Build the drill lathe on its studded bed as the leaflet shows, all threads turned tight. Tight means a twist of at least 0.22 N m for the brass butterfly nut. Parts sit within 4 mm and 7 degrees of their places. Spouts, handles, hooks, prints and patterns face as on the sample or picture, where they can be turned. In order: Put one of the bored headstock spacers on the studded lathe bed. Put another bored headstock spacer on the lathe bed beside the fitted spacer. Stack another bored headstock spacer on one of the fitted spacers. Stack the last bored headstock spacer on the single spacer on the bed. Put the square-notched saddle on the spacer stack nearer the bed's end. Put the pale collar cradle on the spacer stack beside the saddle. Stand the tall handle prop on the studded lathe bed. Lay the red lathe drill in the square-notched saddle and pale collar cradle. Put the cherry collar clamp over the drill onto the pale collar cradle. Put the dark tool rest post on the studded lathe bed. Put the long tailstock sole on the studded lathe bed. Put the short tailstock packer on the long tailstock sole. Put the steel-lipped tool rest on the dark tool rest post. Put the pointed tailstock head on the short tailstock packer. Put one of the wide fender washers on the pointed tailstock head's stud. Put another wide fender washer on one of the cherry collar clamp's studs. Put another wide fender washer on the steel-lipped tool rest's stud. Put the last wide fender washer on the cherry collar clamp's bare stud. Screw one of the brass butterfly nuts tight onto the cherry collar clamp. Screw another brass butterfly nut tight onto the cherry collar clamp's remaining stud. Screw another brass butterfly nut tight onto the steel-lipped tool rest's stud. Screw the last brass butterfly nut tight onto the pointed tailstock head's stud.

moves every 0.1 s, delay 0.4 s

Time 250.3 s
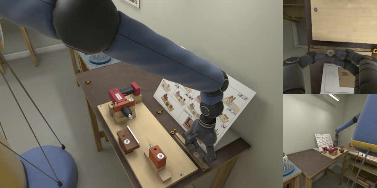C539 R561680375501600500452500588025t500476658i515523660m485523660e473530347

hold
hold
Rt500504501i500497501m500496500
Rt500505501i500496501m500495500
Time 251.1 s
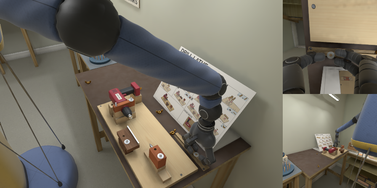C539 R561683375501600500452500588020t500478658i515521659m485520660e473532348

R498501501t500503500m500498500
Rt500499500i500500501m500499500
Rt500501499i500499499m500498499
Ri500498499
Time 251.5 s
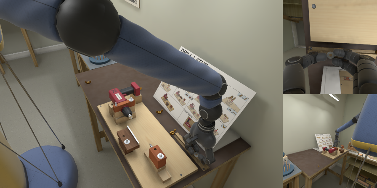C539 R561683375501600500452501588013t500481658i515517660m485516660e473532348

Rt500502500m500498499
Rt500502500i500498500
hold
hold
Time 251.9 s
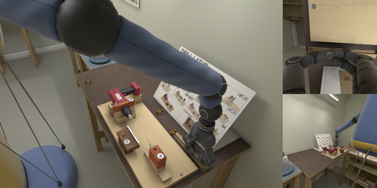C539 R561683375501600500452500588011t500481657i515516659m485514660e473533348

R498496501
R498491501e503497505
R497480501
R494470503i500498500m500498500
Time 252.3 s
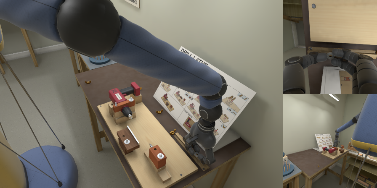C539 R561683375501600500452500588010t500482657i515515659m485514659e473533348

R484464508
R474464514t500502499
R464466518t500503499i500498499m500497499
R458469522
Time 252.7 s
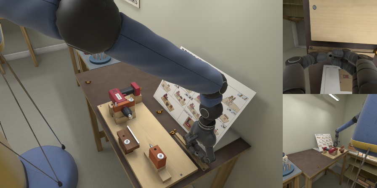C539 R560678376501600500452500588010t500482658i515515659m485514659e472528345

R455470525i500498499
R454470526e488488482
R455470526
R455469525
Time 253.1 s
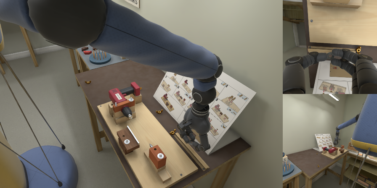C539 R549664381502600500452501588010t500482658i515514660m485514660e465520332

R454470525
R454471525
R454473526
R452476527e497495495
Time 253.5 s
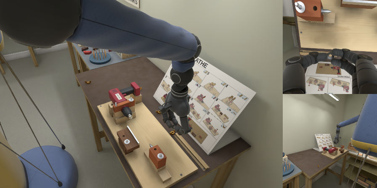C539 R531652392502600500452501588010t500482658i515514660m485514660e459516323

R450482527e499496498
R449488528e502497501
R448495528
R449498528
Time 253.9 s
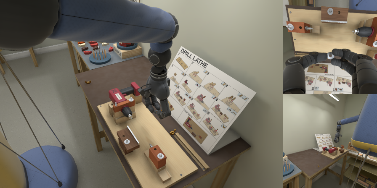C539 R513641402502600500452501588010t500482658i515514660m485514660e455514319

R452503526
R457507524
R467512519e510503513
R477515513
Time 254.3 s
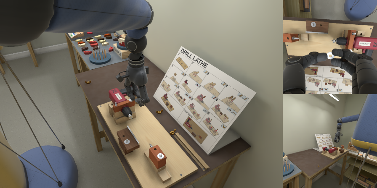C539 R492637414501600500452501588010t500482658i515514660m485514660e456513320

R487515506
R493513502
R497510500
R498507500
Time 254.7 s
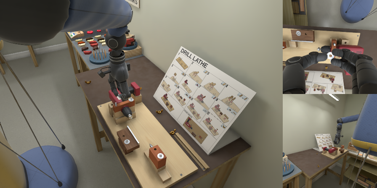C539 R476641423501600500452501588010t500482658i515514660m485514660e461515325

R499503501
hold
hold
hold
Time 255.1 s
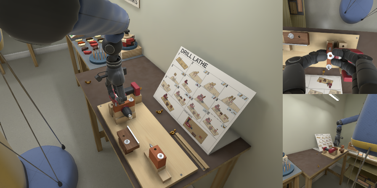C539 R474647423500600500452500588010t500482658i515514660m485514660e461517327

hold
R497499499
R496500499
R494501497
R493502496
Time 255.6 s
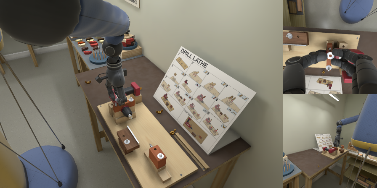C539 R474647424500600500452500588010t500482658i515514660m485514660e461517327

R494502497
R496502499
R497503500
R498505500
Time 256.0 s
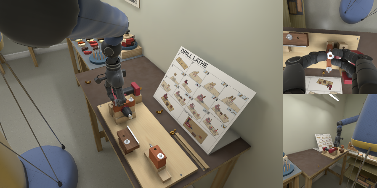C539 R473648422500600500452500588010t500482658i515514660m485514660e461517326

R499505500
R499505500
R498505501
R498505501
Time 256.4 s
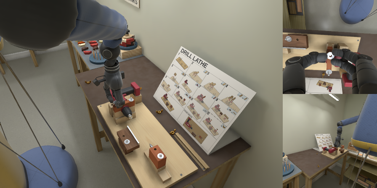C539 R472650422500600500452500588009t500482658i515514660m485513660e461518326

R499503500
R499501500
hold
R498499501
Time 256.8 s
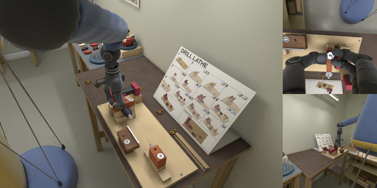C539 R472653422500600500452500588009t500482658i515514660m485513660e461519326

hold
hold
hold
Rt500501499i500500499m500500499
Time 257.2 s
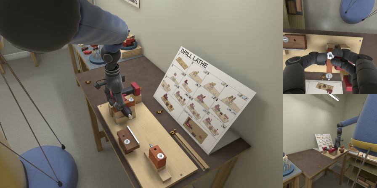C539 R472654422500600500452500588009t500482658i515514660m485513660e461519326

Rt500498500i500504500m500505500
Rt500495500i500507500m500508500
Ri500507501m500508501
Rm500507501
hold
Ri500501500m500501500
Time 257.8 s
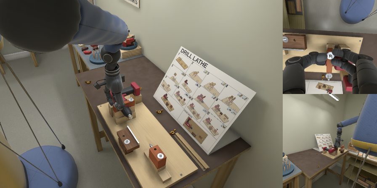C539 R472654422500600500452500588014t500480658i515517659m485516659e461519326

hold
hold
Rm500499500
hold
hold
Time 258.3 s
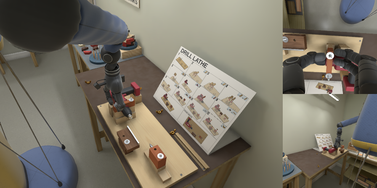C539 R472654422500600500452500588023t500477658i515522660m485522660e461519326

hold
R498495500
R498492500
R499488500
R499487501499500500500
R499489501
hold
R498497500
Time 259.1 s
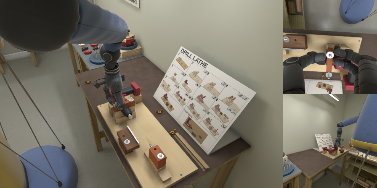C539 R472651422500600500452500588022t500477658i515522660m485522660e460519325

hold
hold
hold
Rt500497504i500503503m500503503
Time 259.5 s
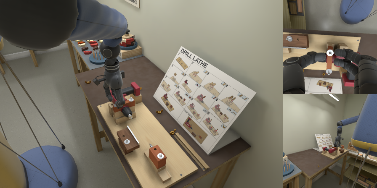C539 R472649422500600499452501588022t500477658i515522660m485522660e461518326

Rt500486512i500517513m500517513
Rt500461521i500542520m500542520
Rt500444517i500556516m500556516
Rt500448506i500551505m500551505
Rt500468498
Rt500484496i500515497m500515497
hold
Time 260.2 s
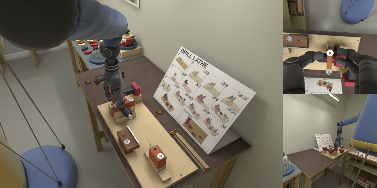C539 R472649422500600499452501588072t500453676i515548677m485548678e461518326

hold
hold
R499496500
R499493500t500501500i500499500m500499500
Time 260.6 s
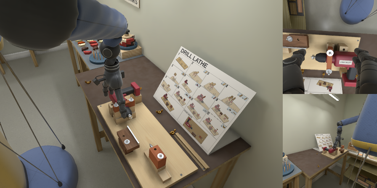C539 R472649422500600499452501588152t500409677i515590678m485590678e461518326

R498488501t500504502i500497501m500497501
R497484502t500504500i500496500m500496500e498493496
R496484505500501499500t500502501i500499501m500499501
R494487509500503499500t500503501i500498501m500498501
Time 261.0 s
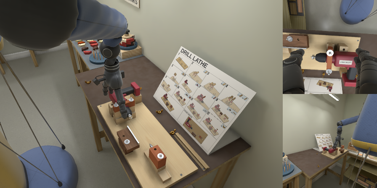C539 R472648422500600499452501588152t500408676i515591678m485591678e460518325

R492491514500504500500t500503499i500496499m500496499
R490495516500505500500t500503499i500497499m500497499
R489498517500506500500t500502499i500498499m500498499
R489499517500506500500t500503499i500496499m500497499
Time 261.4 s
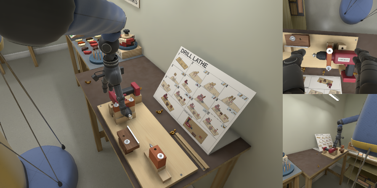C539 R471643423501600500453501588152t500411677i515588679m485588679e461515325

R488499517501505500500i500495500m500495500
R488498517501505500500t500503500i500495500
R488498517501506500500t500503500i500495500m500495500e508498513
R489498518500506500500t500507500i500495500m500495500e510500515
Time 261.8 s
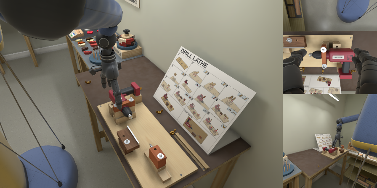C539 R467641431501600500461501592146t500416677i515584678m485584678e465516331

R489498518500506500500t500503500i500495500e509502515
R489499517501505500500t500506500i500495500m500496500e508503513
R489498517501505500500t500502500i500495500m500496500
R488499517501506500500t500506500i500495500m500496500
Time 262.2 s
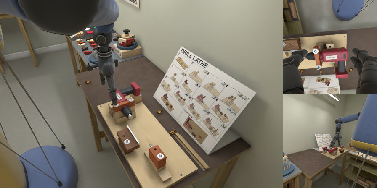C539 R463641438501600501469500595134t500420677i515576678m485577678e469515338

R489497518501506500500t500502500i500495500m500495500
R488499517500505500500t500506500i500495500m500495500
R489499517500505500500t500502500i500495500m500495500
R489499518500506500500t500506500i500495500m500495500
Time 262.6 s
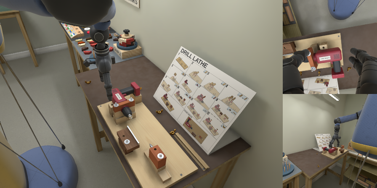C539 R459641444501600501476499597125t500425677i515571678m485573678e473516345

R489499517501506500500i500495500m500495500
R488499517501505500500t500506500i500495500m500495500
R488498517501505499500t500507500i500495500m500495500
R489498518500506499500i500495500m500495500
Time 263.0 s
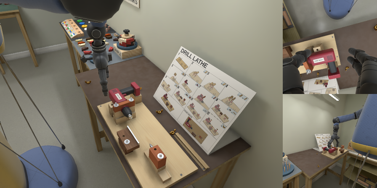C539 R455641451502600502484499599114t500430677i515566678m485567678e477517354

R489499517500506500500t500503500i500495500m500495500
R489499517501506500500t500504500i500495500m500495500e505499516
R488499517501505500500t500502500i500495500m500495500e505501514
R488499518501505500500t500506500i500495500m500495500e505502517
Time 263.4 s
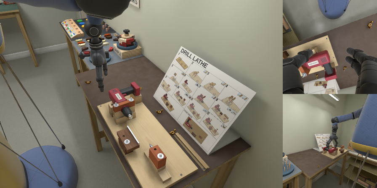C539 R451641459502600502493498600100t500438677i515560678m485561678e481518363

R488500517500506500500t500503500i500495500m500495500
R489498517501506500500t500507500i500495500m500495500
R489498517501505500500t500502500i500495500m500495500
R489498517501505500500t500504500i500495500m500495500
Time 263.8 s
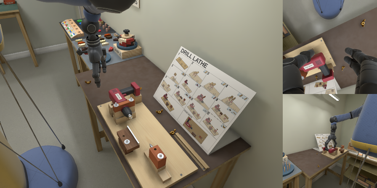C539 R446642467502600503501497600091t500441677i515554678m485555678e484518372

R489498518500506500500t500504500i500496500m500495500
R488499518500506500500t500509500i500495500m500495500
R488499517501506500500t500505500i500495500m500495500
R489499517501505500500t500505500i500495500m500495500e503501515
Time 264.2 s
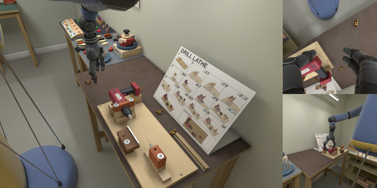C539 R443641473503600504508496600082t500446677i515549678m485551678e486519381

R489499517501505500500t500505500i500495500m500495500e502500519
R489498517501506500500i500495500m500495500
R488499517501506500500t500505500i500495500m500495500
R489499517500505500500t500505500i500495500m500495500e502495523
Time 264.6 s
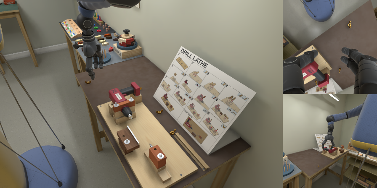C539 R438641481503600504518495598069t500453677i515543678m485544678e488521391

R489499518500505500500t500505500i500495500m500495500e502494524
R489498518501506500500t500505500i500495500m500495500e500497521
R488499517501506500500t500505500i500495500m500495500
R489498517501506500500t500505500i500495500m500495500
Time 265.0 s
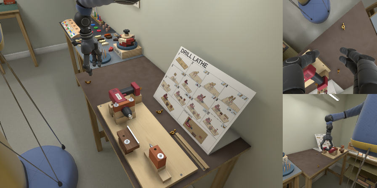C539 R434642487503600505525495597059t500458677i515539678m485540678e489520401

R489498517501506500500t500505500i500496500m500495500
R488499517501505500500t500506500i500495500m500495500
R488500517500505500500t500506500i500496500m500495500
R489501518500506500500t500503500i500498500m500498500
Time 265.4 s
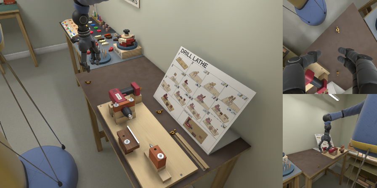C539 R430641495503600505534494594046t500464677i515532678m485533678e489520412

R489510518501506500500t500505498i500496499m500496499
R489522517501505500500t500505500i500495500m500495500e497518517
R490534515501504500500e496526515
R491541513501504500500t500503501i500496501m500496501e495531512
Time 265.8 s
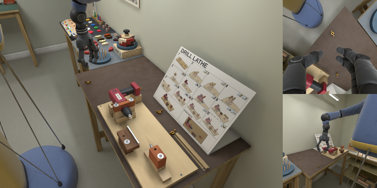C539 R426642502503600506542493591035t500471677i515528678m485528678e489521421

R493543508501503500500t500504500i500496500m500495500
R495541505501502500500t500505500i500495500m500495500
R497536502t500502500i500498500m500498500
R498529501t500503499i500497499m500497499
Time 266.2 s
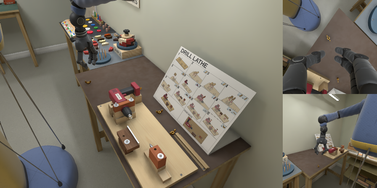C539 R423652508504600506547493588026t500475677i515524678m485524678e487531430

R498518500t500502500i500498500m500497500
R498510501t500503499m500498499e499506498
R498504501t500504499i500497499m500497499
Rt500499500i500501500m500501500
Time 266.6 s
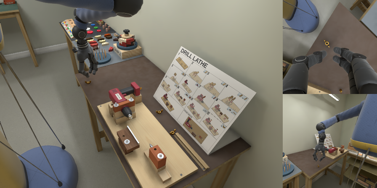C539 R421669510503600506549493587018t500479677i515520678m485520678e484543431

Rt500501500i500499500m500499500
Rt500502499i500498499m500497499
Ri500497499m500497499
Rt500503499
